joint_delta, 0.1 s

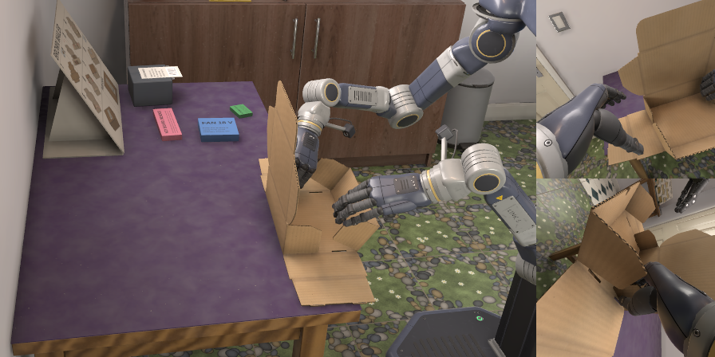R joints 35 41 -55 82 60 -65 -77, 580 -99 20, 50 1 -87, 6 100 5, 0, tips 14 41 123, 21 54 125, 5 52 124, -13 50 121, -27 50 109. L joints 42 24 -29 116 38 -81 11, 510 197 145, 27 -41 -87, -96 -2 -28, 95, tips 15 8 124, 21 -101 126, 4 -102 126, -13 -103 122, -27 -98 106. Torso joints 498. Base. Camera 968 1250 876, -21 -83 -51, -98 21 7

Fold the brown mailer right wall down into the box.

R493498494473501501487500t505529486i499485494m500494497r501497499l500501500 L555498550463626434471501t500500501i500499500m500500500r500500500l499497498 T499
